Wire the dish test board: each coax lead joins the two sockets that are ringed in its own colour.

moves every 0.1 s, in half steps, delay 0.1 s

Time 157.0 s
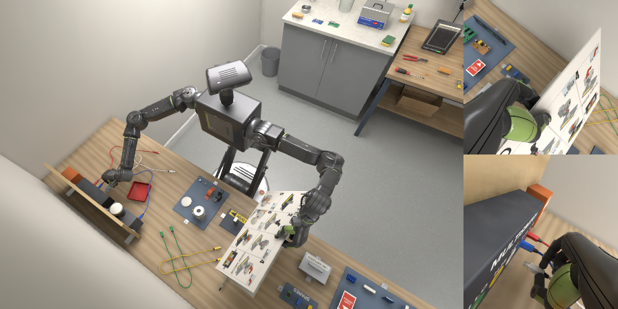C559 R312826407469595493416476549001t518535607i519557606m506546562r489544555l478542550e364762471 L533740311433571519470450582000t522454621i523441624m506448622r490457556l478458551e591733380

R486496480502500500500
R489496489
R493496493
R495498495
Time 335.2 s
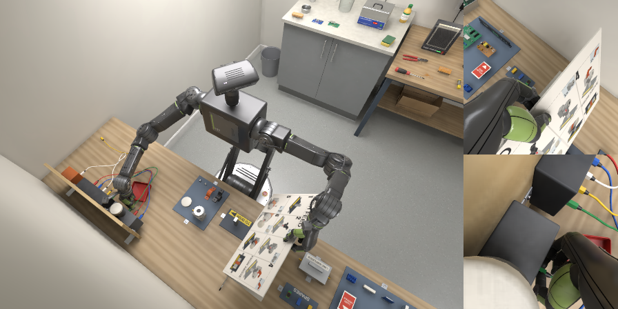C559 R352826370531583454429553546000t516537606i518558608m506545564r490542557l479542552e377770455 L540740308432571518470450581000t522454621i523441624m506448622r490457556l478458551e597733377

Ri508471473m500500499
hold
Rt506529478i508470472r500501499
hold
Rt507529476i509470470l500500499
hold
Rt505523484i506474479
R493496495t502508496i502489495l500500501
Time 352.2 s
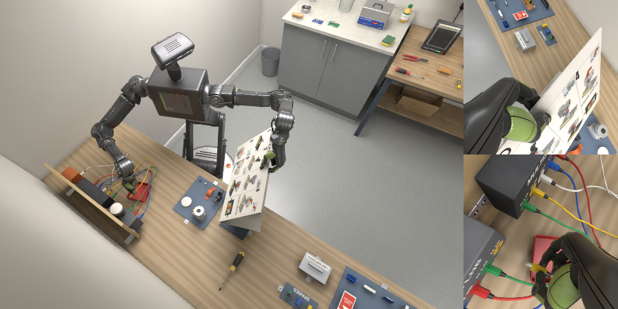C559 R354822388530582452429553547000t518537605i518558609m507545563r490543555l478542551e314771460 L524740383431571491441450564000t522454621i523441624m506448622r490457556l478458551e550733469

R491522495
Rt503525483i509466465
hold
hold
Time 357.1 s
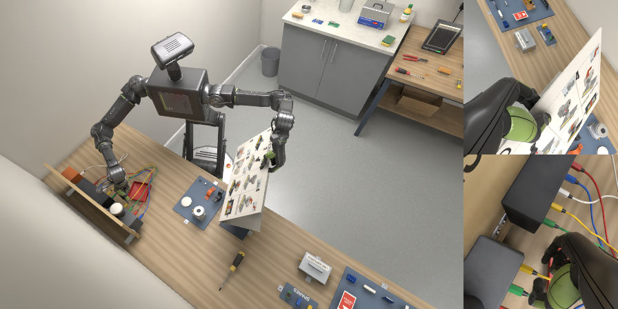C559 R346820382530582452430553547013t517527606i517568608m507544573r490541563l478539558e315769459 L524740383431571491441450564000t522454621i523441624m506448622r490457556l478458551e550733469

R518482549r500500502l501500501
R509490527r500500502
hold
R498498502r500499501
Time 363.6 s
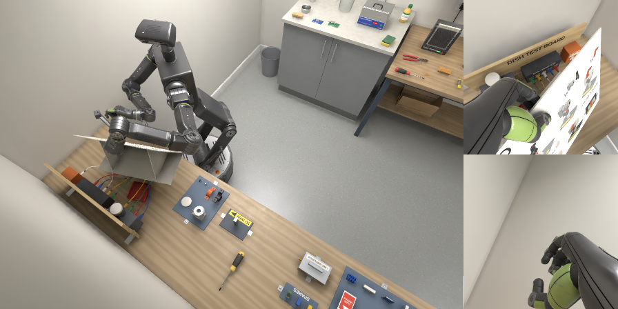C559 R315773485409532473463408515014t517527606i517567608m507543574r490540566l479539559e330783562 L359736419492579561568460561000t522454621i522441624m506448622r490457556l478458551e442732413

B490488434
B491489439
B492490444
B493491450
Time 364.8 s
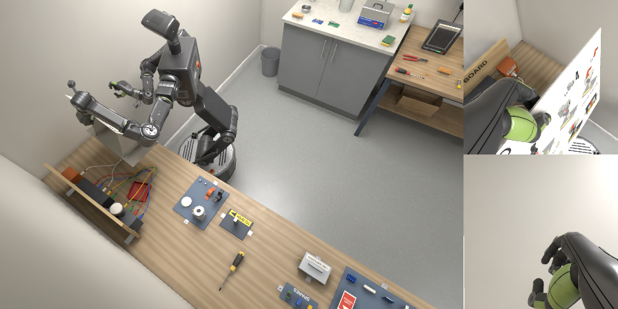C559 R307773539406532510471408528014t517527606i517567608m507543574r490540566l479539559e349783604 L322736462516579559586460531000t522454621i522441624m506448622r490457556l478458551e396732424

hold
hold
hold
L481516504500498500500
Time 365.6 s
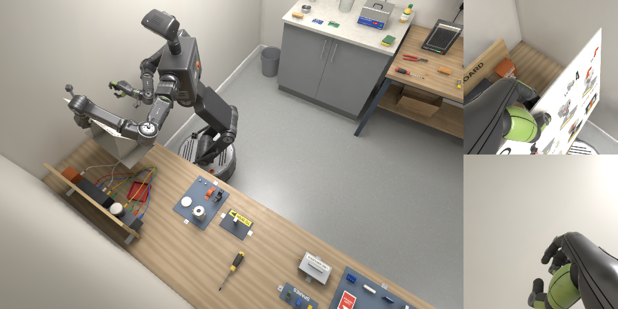C559 R307772538406532510472408527014t517527606i517567608m507543574r490540566l479539559e349783604 L314743462515579559586460532000t522454621i522441624m506448622r490457556l478458551e395728424

L433560506500494502500
L435558506500494502500
L439558504
L449558502500496502500
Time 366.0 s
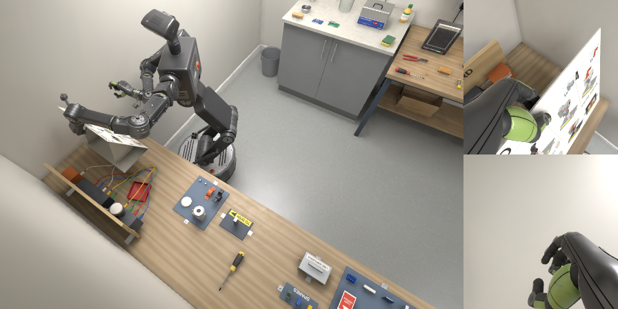C559 R307772538406532510472408528014t517527606i517567608m507543574r490540566l479539559e349783604 L299757463513579559585460535000t522454621i522441624m506448622r490457556l478458551e389719428

L462558501500496502500
L478554499
L490550499
L495544495
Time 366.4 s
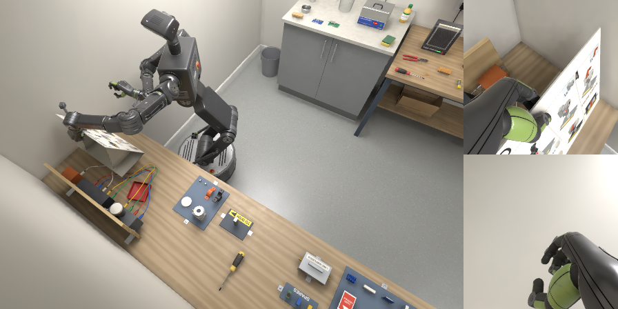C559 R307773538406532510471408528014t517527606i517567608m507543574r490540566l479539559e349783604 L289770463511580559584461537000t522454621i522441624m506448622r490457556l478458551e381717431

L493536489
L490524481
L485514476
L483504474
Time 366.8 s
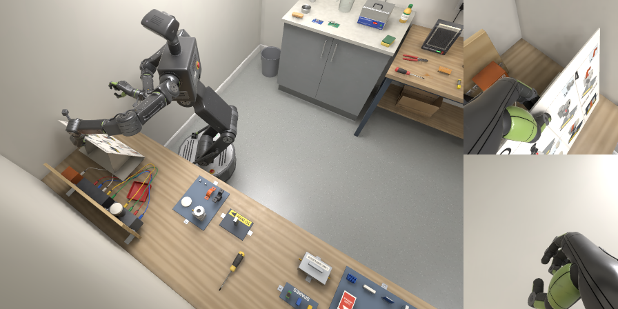C559 R307772538406532510471408528014t517527606i517567608m507543574r490540566l479539559e349783604 L287779460511580559584461537000t522454621i522441624m506448622r490457556l478458551e378719431

L483498472
L485496472
L485498474m498516489
L485496474
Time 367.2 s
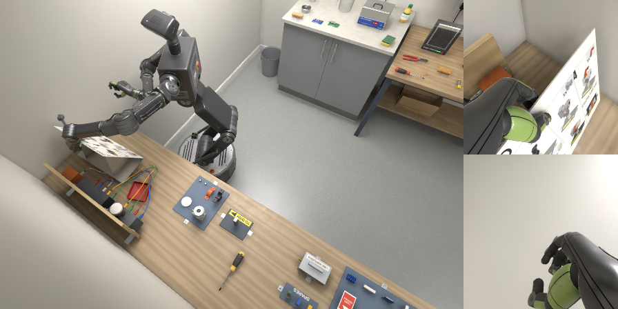C559 R307772538406532510471408528014t517527606i517567608m507543574r490540566l479539559e349783604 L283780454511580560584461537000t522454621i522441624m506449621r490457556l478458551e374720433

L485496474
L492496485498500502500
L499498496m498514490
hold
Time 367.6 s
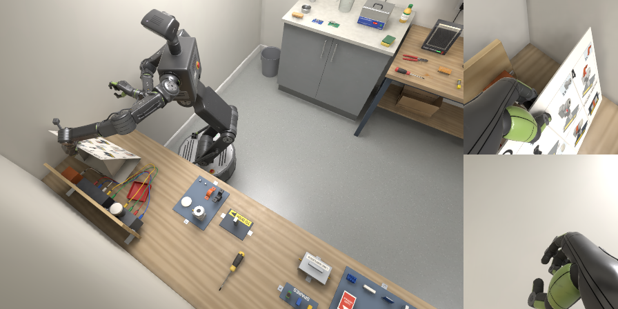C559 R307773538406532510471408527014t517527606i517567608m507543574r490540566l479539559e349783604 L279780449510579560585461537000t522454621i522441624m506450621r490457556l478458551e371721434

hold
L502496502498502500500
L500496502496504501500
L498496502494506503500
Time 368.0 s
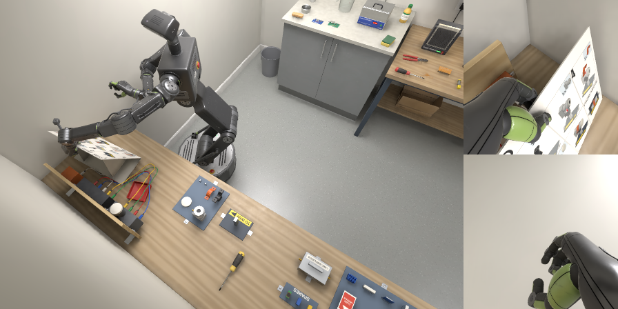C559 R307772538406532510472408527014t517527606i517567608m507543574r490540566l479539559e349783604 L279780449510580559585462536000t522454621i522441624m506450621r490457556l478458551e371721434

L498496502493506505500
L496496499493508505500i496527485m498513491
L496496499493508505500
L496496501493506505500
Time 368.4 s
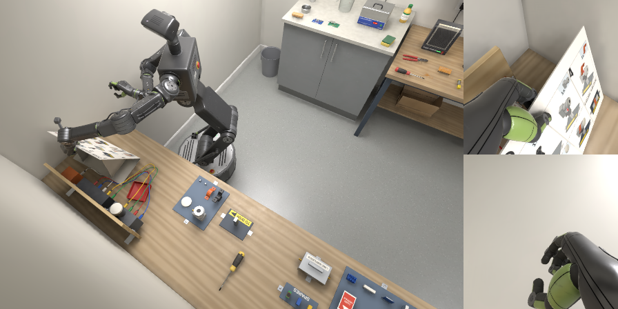C559 R307772538406532510472408527014t517527606i517567608m507543574r490540566l479539559e349783604 L278780448510583555588467534000t522454620i523441624m506451621r490457556l478458551e371721434

L498494502493506505500m499511492
L500494502494506503500
L500494502496506503500
hold
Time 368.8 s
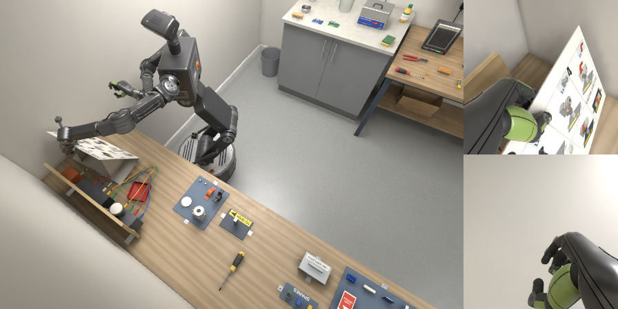C559 R307772538406532510471408528014t517527606i517567608m507543574r490540566l479539559e349783604 L277780448510585551590471532000t523454620i523440624m505453619r490457556l478458551e370720435

L502496500
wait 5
L503494504i495529484m500508495
hold
hold
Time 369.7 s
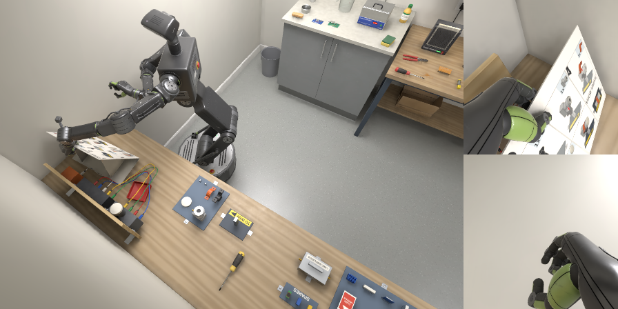C559 R307772538406532510471408527014t517527606i517567608m507543574r490540566l479539559e349783604 L277780448510586551591471531000t524453620i523440624m505453619r490457556l478458551e370720435

Lm500507496
hold
L502492498m500508495
L501488494m501509494
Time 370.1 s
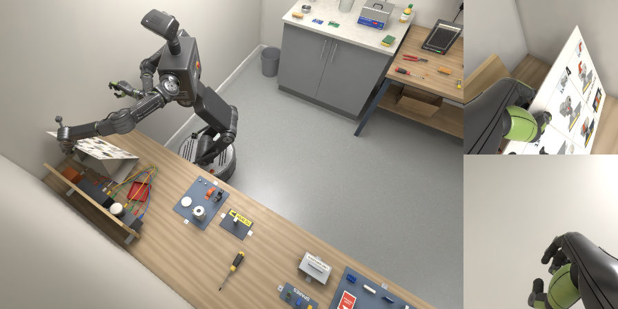C559 R307772538406532510472408528014t517527606i517567608m507543574r490540566l479539559e349783604 L277780448510586551591471531000t524453620i523440624m503455619r490457556l478458551e370720435

L499486492
L499488490m500507496
L500490488m500505497
L500494488
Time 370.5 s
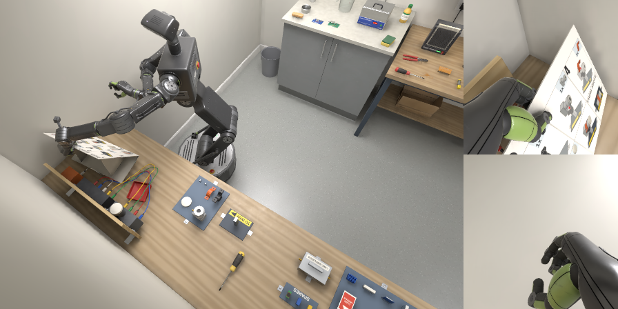C559 R307772538406532510471408527014t517527606i517567608m507543574r490540566l479539559e349783604 L276778446510586551591471531000t524453620i523440624m505454619r490457556l478458551e370720435

L498494488
L498496488m498503498
L499494492
L502496496
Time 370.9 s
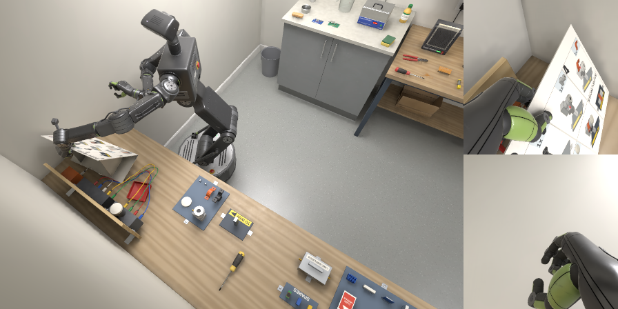C559 R307772538406532510471408527014t517527606i517567608m507543574r490540566l479539559e349783604 L275778443510586551591471531000t524453620i523440624m506453620r490457556l478458551e368721436

Lm500507495
hold
Li495530483m500508494
L504498502m501509494
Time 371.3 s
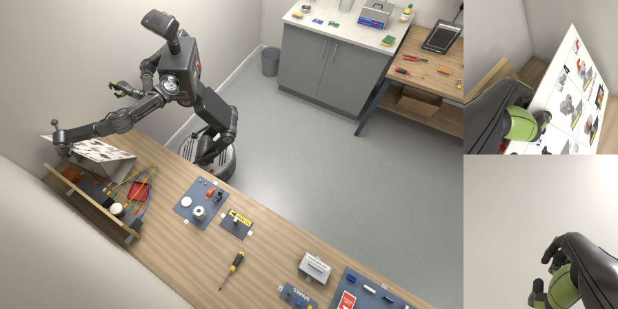C559 R307772538406532510472408528014t517527606i517567608m507543574r490540566l479539559e349783604 L275778442510586551591471531000t524452620i523439624m503455619r490457556l478458551e368721436

L504502502m501508495
L504504502m500505497
L505504505
L509502511m499504497
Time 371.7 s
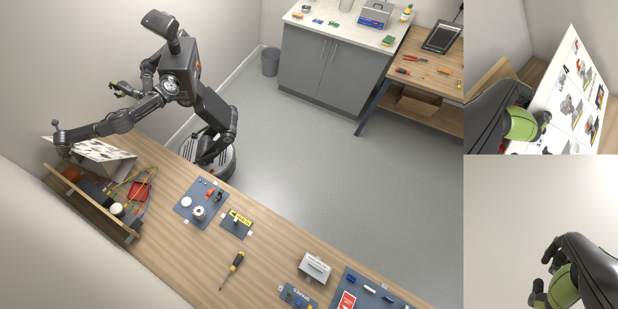C559 R307772538406532510471408528014t517527606i517567608m507543574r490540566l479539559e349783604 L275779442510586551591472531000t524452620i523440624m506454619r490457556l478458551e368721436

L512502520m499502499
L513502524m499503498
L515502528t494462469m500506497
L515504528500502500500
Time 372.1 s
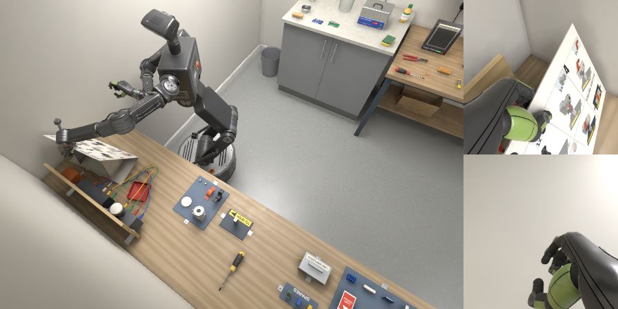C559 R307772538406532510472408528014t517527606i517567608m507543574r490540566l479539559e349783604 L276780445509586550591472531000t525452620i523440624m506453620r490457556l478458551e370721435

L515504524m499505497
L514504520t493461468m499504498
L510502513
L507502509i495530483m500506496
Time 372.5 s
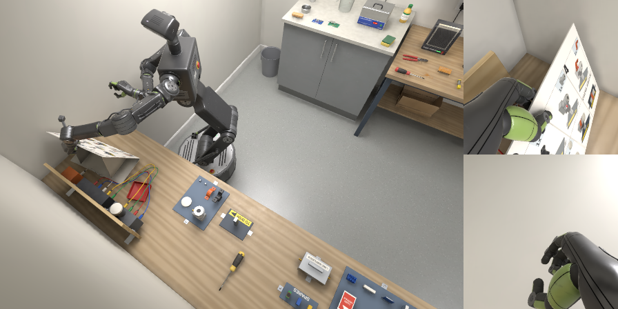C559 R307772538406532510472408528014t517527606i517567608m507543574r490540566l479539559e349783604 L278781450509586550591472531000t525452620i523440624m505454620r490457556l478458551e372720434

L505502505
Lm499505497
hold
hold
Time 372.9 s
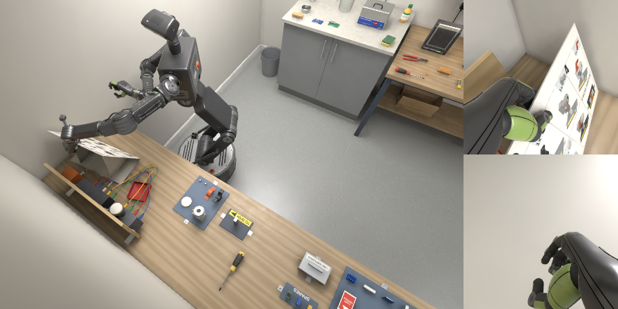C559 R307772538406532510472408528014t517527606i517567608m507543574r490540566l479539559e349783604 L279782451509586550591473531000t525452620i523440624m506453620r490457556l478458551e372720433

Rt499489502i498512502 Lt496478487i498516493m500503498
Rt498484508i498516508 Lt501500500i500501500m501500500
Rt498487507i498513507 Lt500502500i500498500m501497500
Rt499493505 L504502501t499504500i500496500m501495501
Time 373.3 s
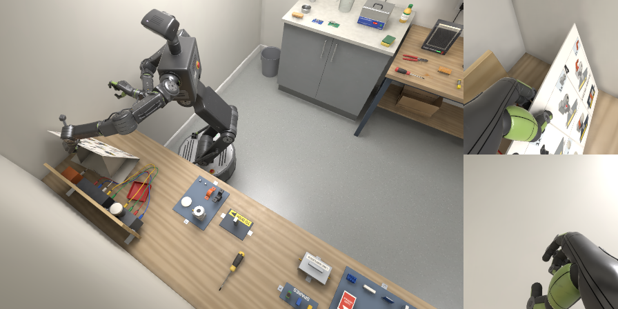C559 R307772538406532510472408528028t516517609i516578611m507543574r490540566l479539559e349783603 L279782451509586550591472531000t526453620i523439624m505454619r490457556l478458551e372720433

Rt499498501 Lt495515502i500489501m501486503r500501502l500501501
Lt490527503i501481500m500479504r500500504l500500503
Rt500499500 Lt488529503i501488501m500481504r500501504l500501504
Rt501500500 Lt493515502i500498500m500487502r500503504l501503504
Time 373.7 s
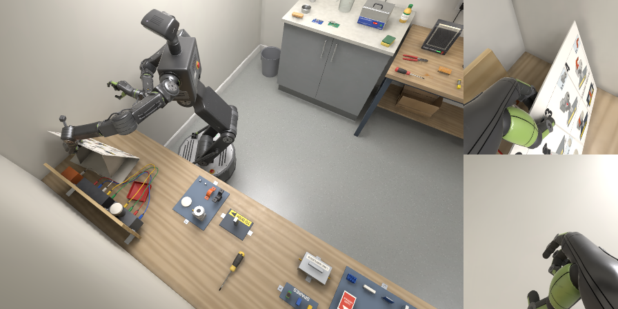C559 R307772538406532510471408527038t514511614i515583615m507543574r490540566l479539559e349783603 L279782451510586550591472530020t523468622i523427625m507439622r490458558l478459552e372721433

Lt497503501i500504500m500494501r500503504l501502505
Lt499497501m500497501r500502504
Rt500495507i500509509 L501484496500498500500t500508500i500490500m500487501r500500502
Rt500482510i500519509 L494462485t500521500i500477500m500476500r500500502l500500501
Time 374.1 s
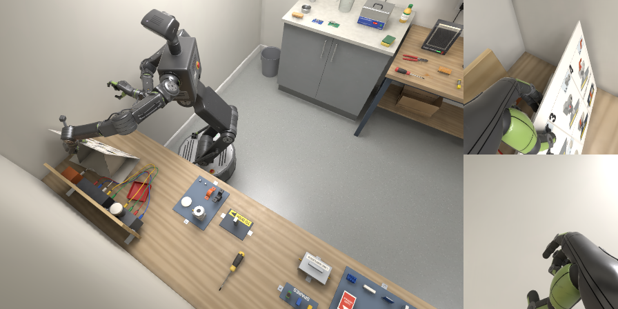C559 R307772538406532510472408528037t515511614i515583615m507543574r490540566l479539559e349783604 L279782451510586550591472530042t515482624i524425625m506427625r490461563l478461558e372720433

Rt500480507i501516506 L487444474500496500500t500529499i500471499m500470500
Rt500485502i501511500 L486436470500496500500
Rt500493499 L493430475500490502500r500499501
L506422487502482502500e516484498
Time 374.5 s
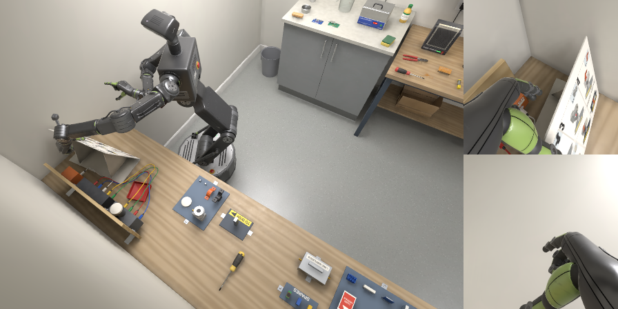C559 R307772538406532510472408527068t515491623i515603624m507543574r490540566l479539559e349783604 L276772446509586551590471533096t515510624i524395625m507396626r490461565l478461559e371718435

Rt500499500 L531428508504472502500e547494480
L558446538505464505500e577516461
L573456558505458507500e586538456
L582458569507452507500
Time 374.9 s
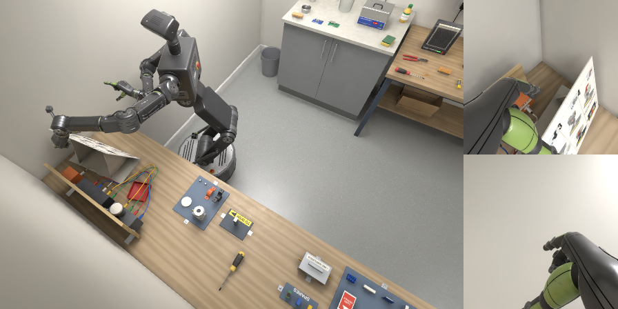C559 R307772538406532510471408528072t515488623i515605624m507543574r490540566l479539559e349783604 L282758447496584554583472549096t515512623i524394624m507394625r490460566l478461559e381717431

L587454577507446509500
L592452584505444511500
L594452584505442511500
L584458571505450509500
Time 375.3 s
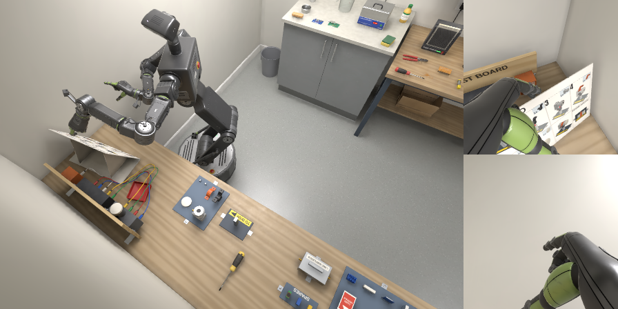C559 R307772538406532510472408527072t515488623i515605624m507543574r490540566l479539559e349783604 L299749462469581551560475576096t515512623i524394624m507394625r490460566l478461559e394729424

L568466555503462506500
L542482532502476502500
L517494512
hold
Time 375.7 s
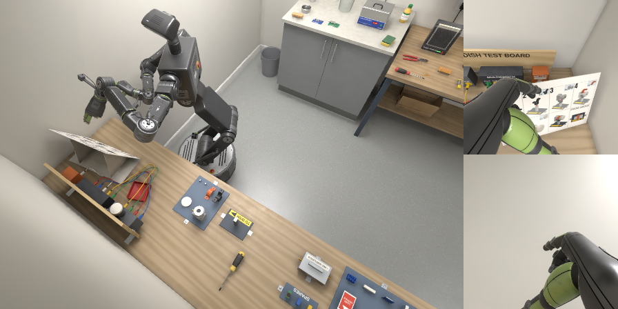C559 R307772539406532510472408528072t515488623i515605624m507543574r490540566l479539559e349783604 L312742473450577540536476590096t515512623i524394624m507394625r490460566l478461559e396724425

L502500502
hold
hold
hold
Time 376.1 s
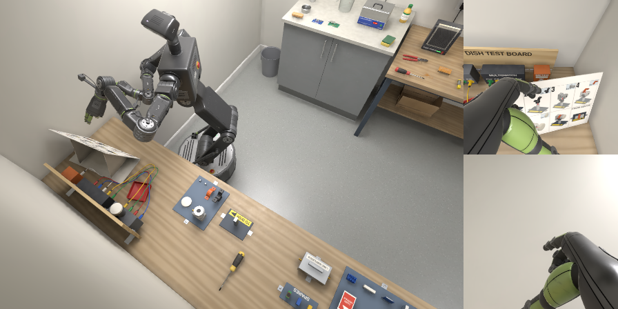C559 R307773538406532510471408527072t515488623i515605624m507543574r490540566l479539559e349783603 L313742473451577540536475590096t515512623i524394624m507394625r490460566l478461559e396723425

hold
hold
hold
hold
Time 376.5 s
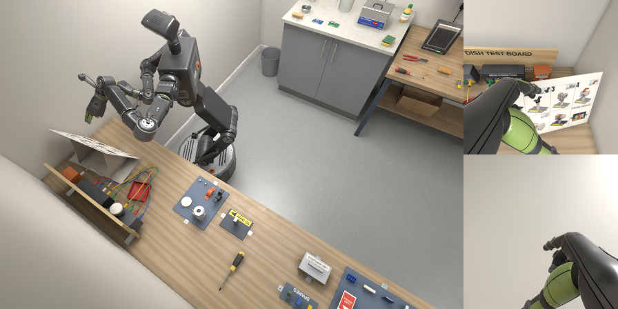C559 R307772538406532510472408528072t515488623i515605624m507543574r490540566l479539559e349783604 L313742473451577540536475590096t515512623i524394624m507394625r490460566l478461559e396723425

hold
hold
hold
hold
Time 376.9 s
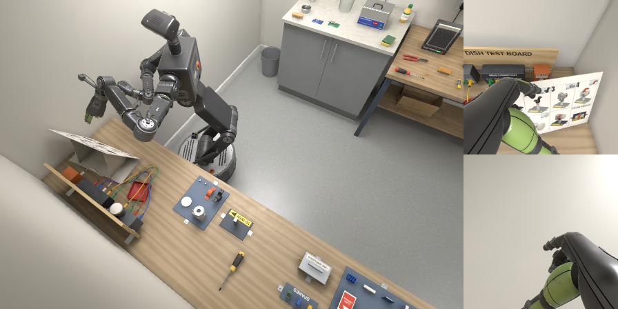C559 R307772538406532510472408527072t515488623i515605624m507543574r490540566l479539559e349783604 L313742473451577540536475590096t515512623i524394624m507394625r490460566l478461559e396723425

hold
hold
hold
hold
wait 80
done
